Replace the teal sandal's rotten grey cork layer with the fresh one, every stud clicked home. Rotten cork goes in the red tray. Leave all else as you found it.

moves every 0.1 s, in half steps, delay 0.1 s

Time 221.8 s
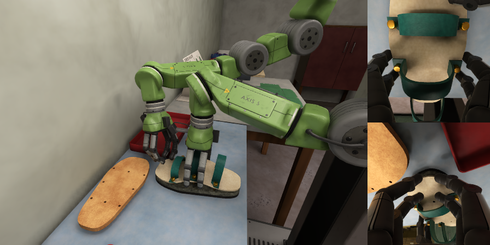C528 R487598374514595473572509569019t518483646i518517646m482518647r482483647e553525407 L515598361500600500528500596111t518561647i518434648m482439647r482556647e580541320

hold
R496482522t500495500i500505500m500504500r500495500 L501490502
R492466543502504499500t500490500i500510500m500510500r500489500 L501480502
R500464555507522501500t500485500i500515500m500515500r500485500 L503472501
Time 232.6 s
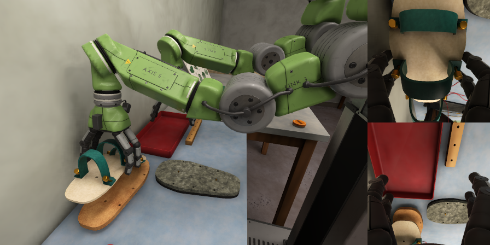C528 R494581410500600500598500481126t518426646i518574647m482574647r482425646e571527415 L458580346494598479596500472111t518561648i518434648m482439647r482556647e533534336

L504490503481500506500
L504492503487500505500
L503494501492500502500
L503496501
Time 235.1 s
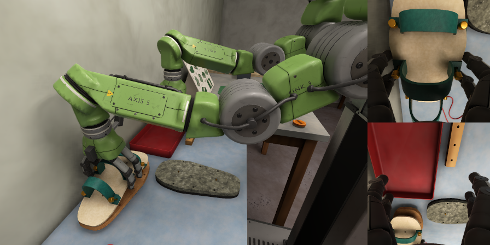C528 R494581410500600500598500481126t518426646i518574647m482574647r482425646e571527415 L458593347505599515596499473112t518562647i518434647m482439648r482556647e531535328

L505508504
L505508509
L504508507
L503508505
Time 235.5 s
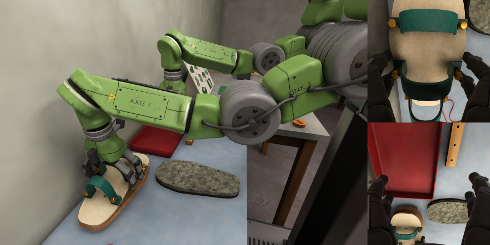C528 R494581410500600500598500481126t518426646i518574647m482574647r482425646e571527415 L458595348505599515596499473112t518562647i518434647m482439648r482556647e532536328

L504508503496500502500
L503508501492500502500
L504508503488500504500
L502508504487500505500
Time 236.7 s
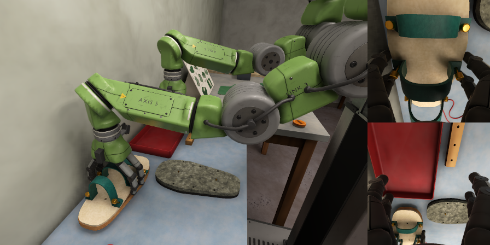C528 R494581410500600500598500481126t518426646i518574647m482574647r482425646e571527415 L458600348501600502596500473113t518562647i518433648m482439648r482557647e534537331

L501502497i500502500m500504500
L501502497498500501500m500503500
L501504497
L502504499i500502501
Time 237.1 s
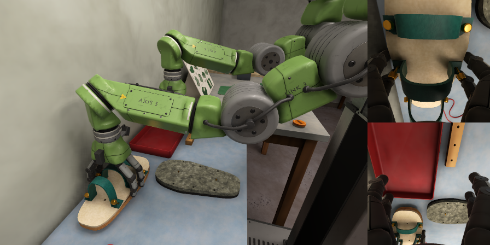C528 R494581410500600500598500481126t518426646i518574647m482574647r482425646e571527415 L458601348501600501596499473115t518563647i518432647m482438647r482557647e533538331

L502502499498500501500t500498500
L503502501
L504502503r500497500
hold
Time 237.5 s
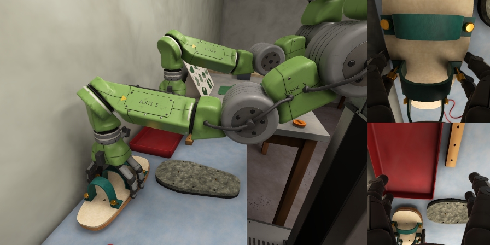C528 R494581410500600500598500481126t518426646i518574647m482574647r482425646e571527415 L458602348500600500596500473115t518563647i518431647m482437647r482557647e534538332

L504500503
L502500504
hold
L504498503
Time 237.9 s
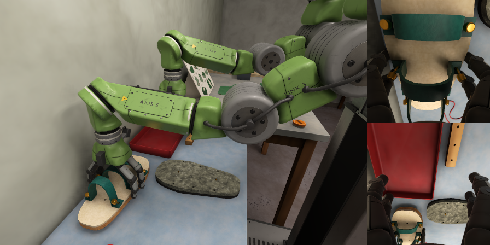C528 R494581410500600500598500481126t518426646i518574647m482574647r482425646e571527415 L458602348500600500596500473115t518563646i518432647m482438647r482557647e533538332

L504498503
hold
hold
Lt500499501i500502501m500503501r500498501
Lt500499500i500501500m500501500r500499500
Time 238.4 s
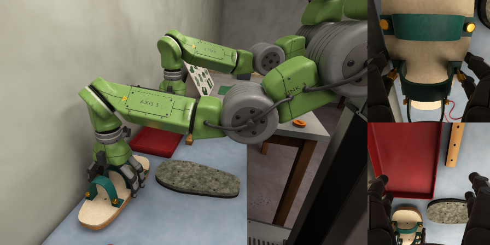C528 R494581410500600500598500481126t518426646i518574647m482574647r482425646e571527415 L458602348500600500596500473115t518563647i518431647m482437647r482558647e534538332

Lt500501500i500499500m500499500r500501500
Lt500501500r500501500
Lt500502500i500498500m500498500r500502500
Lt500503500i500497500m500497500r500503500
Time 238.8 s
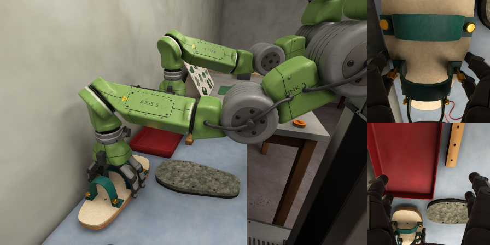C528 R494581410500600500598500481126t518426646i518574647m482574647r482425646e571527415 L458602348500600500596500473118t518565647i518430647m482436647r482559647e534538332

Lt500504500m500497500r500506500
Li500499500m500498500r500508500
Lt500501500i500502500m500499500
Li500503500m500499500
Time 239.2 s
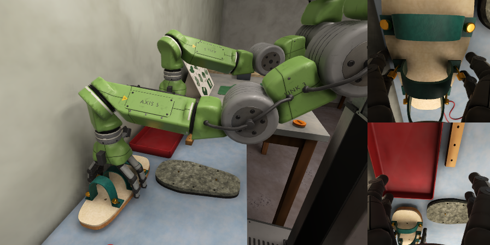C528 R494581410500600500598500481126t518426646i518574647m482574647r482425646e571527415 L458602348500600500596500473123t518568647i518429647m482433647r482568647e534538332

Li500503500
Li500502500
hold
L500494500
L500488500
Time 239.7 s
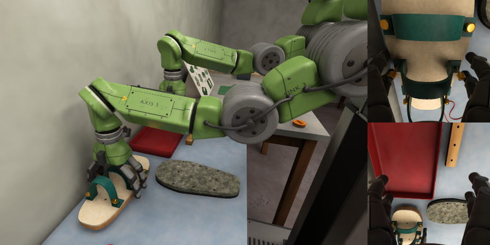C528 R494581410500600500598500481126t518426646i518574647m482574647r482425646e571527415 L458602348500600500596500473121t518568646i518431647m482432647r482568647e533538332

L500480500
L500474500
L500472500
L502476499
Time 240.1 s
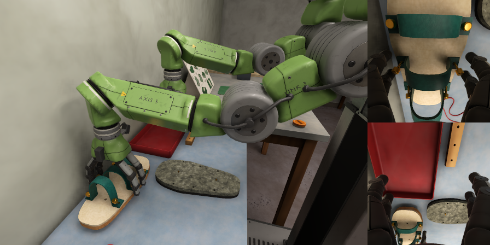C528 R494581410500600500598500481126t518426646i518574647m482574647r482425646e571527415 L458598348500600500596500473121t518568646i518431647m482432647r482568647e533537332

L502486499
hold
L503498501
hold
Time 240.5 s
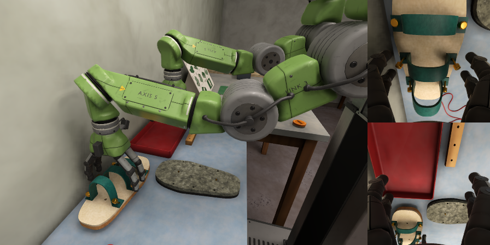C528 R494581410500600500598500481126t518426646i518574647m482574647r482425646e571527415 L458595348500600500596500473121t518568646i518431647m482432647r482568647e533536332

Lt500497500i500502500m500503500r500498500
L503502501t500492500i500507500m500508500r500492500
L503506501i500505500m500504500r500496500
L503506501t500498501i500503501m500503501r500497501
L503504501500502500500t500503500i500500499m500502500r500499500
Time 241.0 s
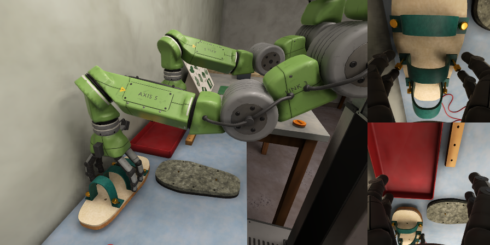C528 R494581410500600500598500481126t518426646i518574647m482574647r482425646e571527415 L458596348500600500596500473108t518561647i518437647m482437647r482563647e533536332

L502500504t500499500i500503500m500504500r500497500
L503498505t500497499i500502499
L504498507t500496500i500504500m500502500r500497500
L506498506t500499500i500501500r500499500
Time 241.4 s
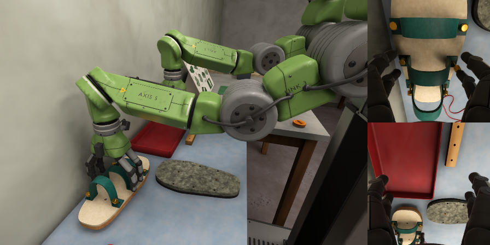C528 R494581410500600500598500481126t518426646i518574647m482574647r482425646e571527415 L458597349500600500596499472103t518560647i518440647m482441647r482559647e533536332

L505498504t500498500i500503500m500504500r500497500
L504498503t500499500i500499500m500499500r500501500
Lt500498500i500505500m500504500r500497500
L503498501t500499500i500501500m500499500r500499500
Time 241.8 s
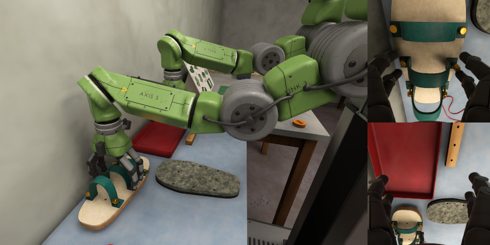C528 R494581410500600500598500481126t518426646i518574647m482574647r482425646e571527415 L458597350500600500596500472100t518558647i518442647m482443647r482558647e533537332

Lt500498500i500504500m500504500r500497500
Lt501500500i500499500m500499500r500500499
L502496499t500501500
L501482497t500501500
L498470492t500497500i500502500m500502500r500497500
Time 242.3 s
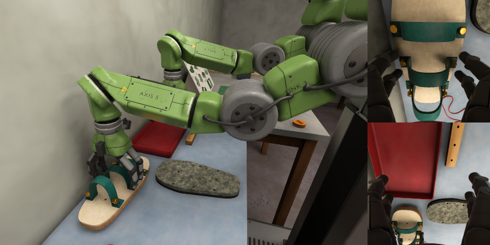C528 R494581410500600500598500481126t518426646i518574647m482574647r482425646e571527415 L458595350500600500596499472098t519558647i518443647m482444647r482557646e533536332

L494472476t500491500i500508500m500508500r500491500
L490484456t500488500i500511500m500511500r500487501
L483492439t500491500i500511500m500511500r500487500
L480494429t500494500i500510500m500509500r500495500
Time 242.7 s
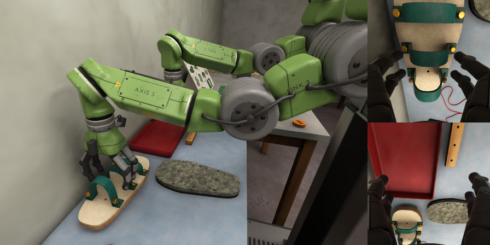C528 R494581410500600500598500481126t518426646i518574647m482574647r482425646e571527415 L455591341500600500596500472077t519546647i518453647m482454647r482545647e531535329

L481496426t500496500i500504500m500504500r500496500
L482498433t500499500i500500499m500500499r500499500
L487504446t500503500i500505500m500505500r500493500
L492512464t500499500i500502500m500502500r500498500
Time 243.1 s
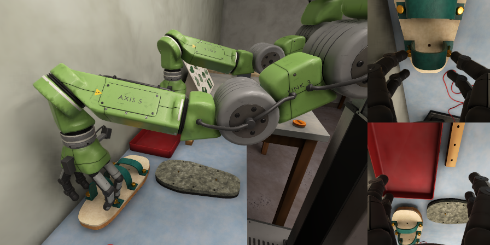C528 R494581410500600500598500481126t518426646i518574647m482574647r482425646e571527415 L451592327501600500596499472070t519544647i518458646m482458647r482541647e528533324

L497520481t500497500i500503500m500503500r500497500
L502524495t500495500i500503500m500503500r500498500
L504516503t500499500i500501500m500500499r500501500
L504506507t500499500i500499500m500499500r500502500
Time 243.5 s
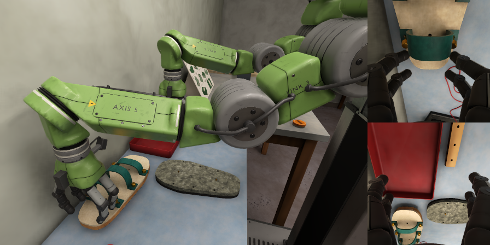C528 R494581410500600500598500481126t518426646i518574647m482574647r482425646e571527415 L451596324501600500596499472063t519541647i518461647m482462647r482538647e528534323

L505498509m500498500
L505498509
L504496507
L504496507
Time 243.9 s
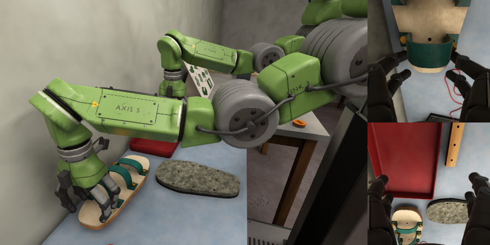C528 R494581410500600500598500481126t518426646i518574647m482574647r482425646e571527415 L451596326501600500596499472064t519540647i518460647m482460647r482540647e528534324

L504498507
L503498505
hold
hold
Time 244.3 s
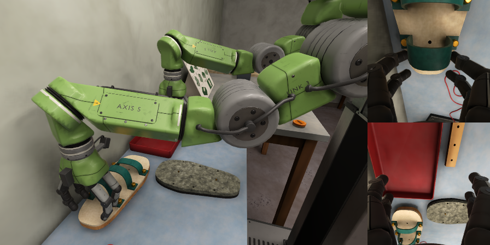C528 R494581410500600500598500481126t518426646i518574647m482574647r482425646e571527415 L451596327500600500596500472064t519540647i518460647m482460646r482540647e528534324

hold
L502488495t500505500i500494500m500494500r500506500
L501476488t500511500i500489500m500489500r500512500
L501462490t500515500i500484500m500484500r500516500
L505450497t500517500i500483500m500483500r500517500
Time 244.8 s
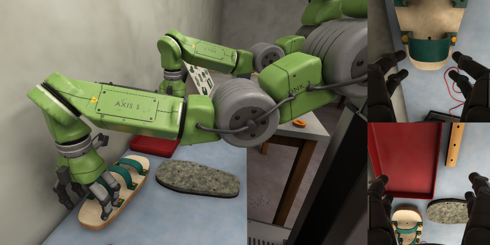C528 R494581410500600500598500481126t518426646i518574647m482574647r482425646e571527415 L451592325500600500596500472085t519551647i518450647m482450647r482551647e528533323

L512434505500502500500
L523424513500508500500
L549440528500522500500
L573466542499536498500e552516513
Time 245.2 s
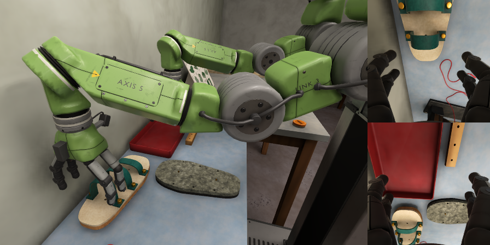C528 R494581410501600500598499481126t518426646i518574647m482574647r482425646e571527415 L456578328499600500594501465108t519562647i518438647m482438647r482562647e532531324

L587486551501544497500e562526514
Re497502499 L589494554501548497500e568518513
L590500556499550498500
R502498499500498500500t500501500i500499500m500499500r500501500 L590502556501548497500
